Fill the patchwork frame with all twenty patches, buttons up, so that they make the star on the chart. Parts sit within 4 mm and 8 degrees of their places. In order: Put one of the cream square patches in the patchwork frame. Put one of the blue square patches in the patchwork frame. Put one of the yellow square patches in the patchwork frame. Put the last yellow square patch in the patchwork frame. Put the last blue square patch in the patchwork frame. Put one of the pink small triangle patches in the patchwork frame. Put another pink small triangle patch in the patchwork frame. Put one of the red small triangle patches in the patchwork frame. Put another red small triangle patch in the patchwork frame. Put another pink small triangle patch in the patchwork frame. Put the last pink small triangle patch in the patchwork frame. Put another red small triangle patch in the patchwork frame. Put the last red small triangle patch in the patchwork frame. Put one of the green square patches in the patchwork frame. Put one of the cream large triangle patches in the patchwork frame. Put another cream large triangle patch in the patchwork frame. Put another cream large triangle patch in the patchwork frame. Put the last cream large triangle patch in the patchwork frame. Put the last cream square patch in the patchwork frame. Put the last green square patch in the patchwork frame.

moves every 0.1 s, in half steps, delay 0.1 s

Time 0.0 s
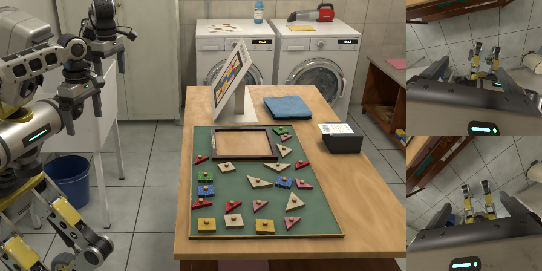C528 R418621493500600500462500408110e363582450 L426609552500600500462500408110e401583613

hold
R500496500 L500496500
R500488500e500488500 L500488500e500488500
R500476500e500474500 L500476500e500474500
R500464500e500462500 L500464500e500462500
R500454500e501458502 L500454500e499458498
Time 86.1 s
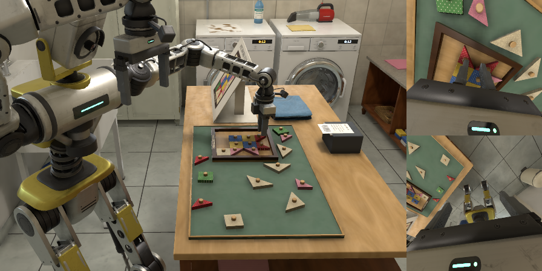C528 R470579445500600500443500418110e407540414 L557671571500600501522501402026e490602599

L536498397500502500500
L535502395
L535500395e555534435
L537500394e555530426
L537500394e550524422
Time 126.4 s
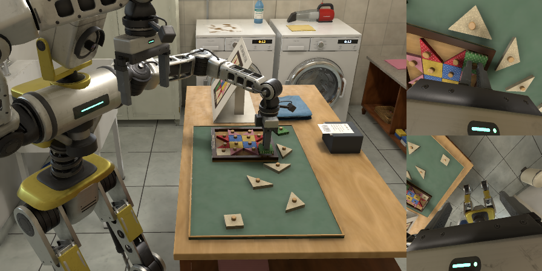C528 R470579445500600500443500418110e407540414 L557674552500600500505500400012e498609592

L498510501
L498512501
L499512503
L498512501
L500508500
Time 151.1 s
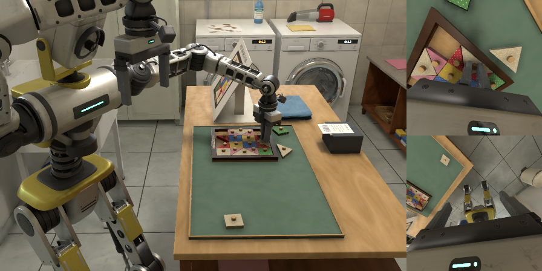C528 R470579445500600500443500418110e407540414 L559678571500600501548500412012e494605596

hold
L500500500500500500513
hold
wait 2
L502492499
L503476498
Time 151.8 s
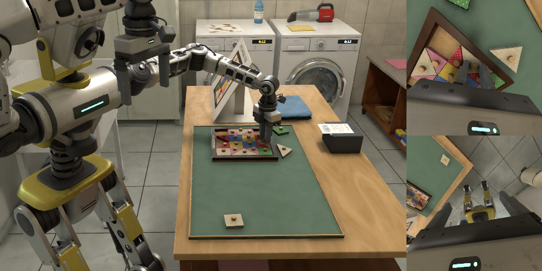C528 R470579445500600500443500418110e407540414 L559678571500600501548501412025e494605596

L519464485
L547462465
L565476448
L566498447
L551514460
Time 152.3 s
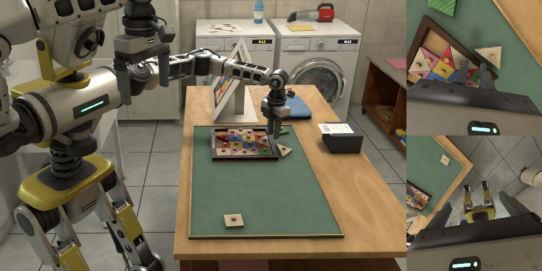C528 R470579445500600500443500418110e407540414 L567671564500600500548500412025e500610590

L528522477500500500500
L513520490
L505512497
hold
hold
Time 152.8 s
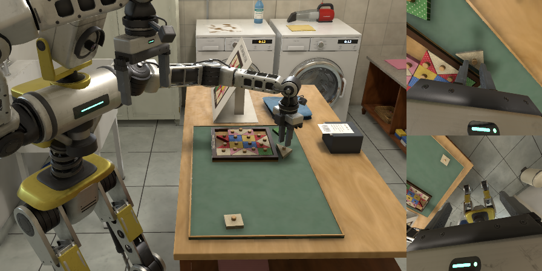C528 R470579445500600500443500418110e407540414 L574675558500600500548501412025e506616581

hold
L500520500
L500534500
L500530500
L502514499
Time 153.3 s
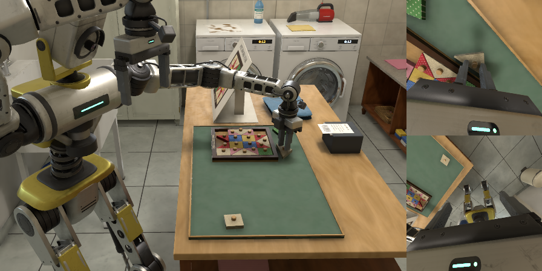C528 R470579445500600500443500418110e407540414 L574679558500600501548501412025e506617581

hold
hold
L498500501500500500475
hold
hold
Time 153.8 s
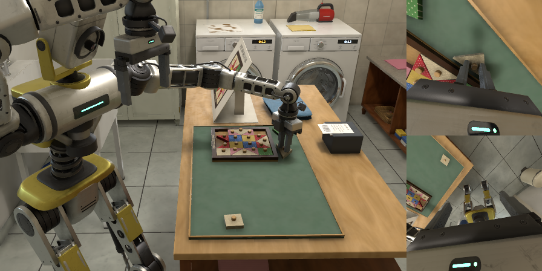C528 R470579445500600500443500418110e407540414 L574680558500600500548500412013e506617581

hold
L500496500
L500484500
L496468500
L480450505
L457440510
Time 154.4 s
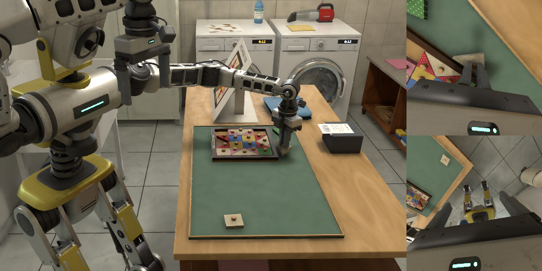C528 R470579445500600500443500418110e407540414 L573676558500600500548500412013e506616581

L428454515500502500500
L405476519498504501500
L395492522499504503500
L393498521499504503500e426432555
L393502521
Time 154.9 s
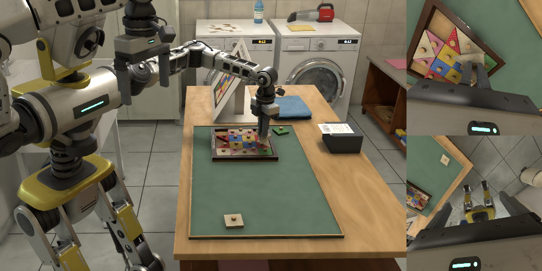C528 R470579445500600500443500418110e407540414 L552667563500600501545501411013e492603597

L394502523498502501500
L394502523498504501500
L397502521498504501500
L410508518
L428516515501502502500e451472507
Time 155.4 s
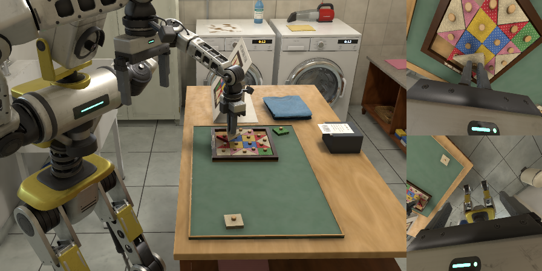C528 R470579445500600500443500418110e407540414 L524668569501600500543500410013e472585606

L457522508
L480522505
L492518502
L498514501
hold
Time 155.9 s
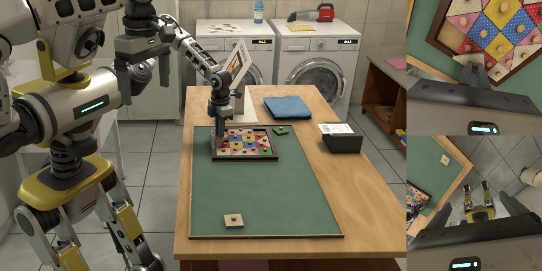C528 R470579445500600500443500418110e407540414 L516673571500600501542501409013e465581607

L503504501
hold
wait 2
L500502500
L500506500
L502510499
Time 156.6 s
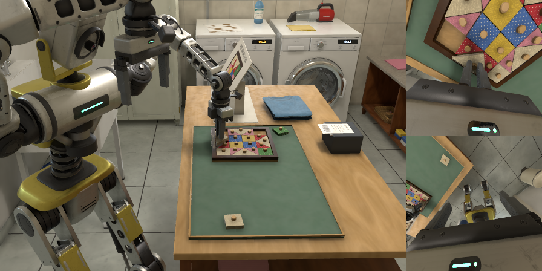C528 R470579445500600500443500418110e407540414 L516674571500600501542501409013e466582607

L502510499
L502510499
L502510499
L502512499
L500512500
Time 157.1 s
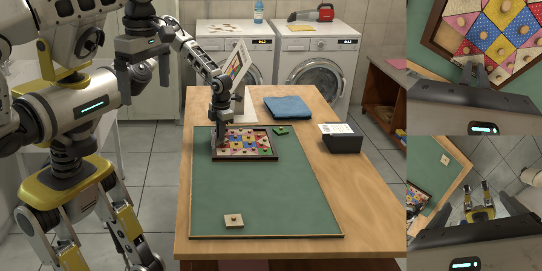C528 R470579445500600500443500418110e407540414 L517676571500600501542501409013e468583607

L500508500
hold
hold
hold
L500500500500502500513
hold
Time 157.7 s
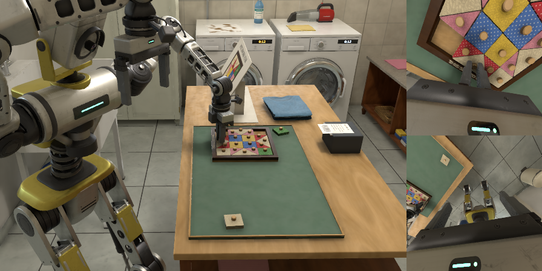C528 R470579445500600500443500418110e407540414 L517678571500600501542501409013e469583607

hold
hold
L500492500
L501478497
L502466478
L503464448500498500500
